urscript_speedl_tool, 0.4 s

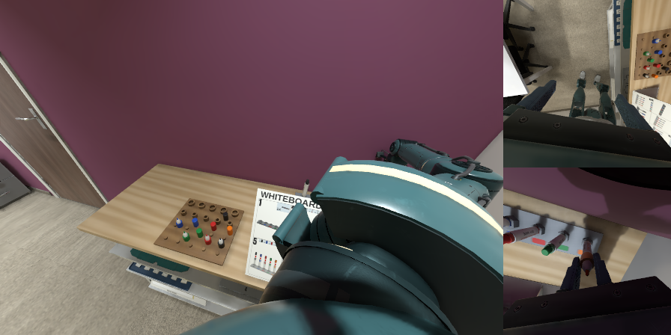R 526 496 508, 0 100 1, 97 -1 22, 24. L -372 187 26, 0 100 0, 61 0 79, 110. Base. Head -52 36. Camera 630, 0 59 81, 100 0 0

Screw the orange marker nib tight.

speedl(in_tool([0.000, 0.001, 0.000, 0.00, 0.00, 2.01]), a=5) # right
rq_move(208) # right
speedl(in_tool([0.000, 0.000, 0.000, 0.00, 0.00, 0.00]), a=5) # left
rq_move(0) # left
set_base([0.000, 0.000, 0.000])
set_head([0.00, 0.00])
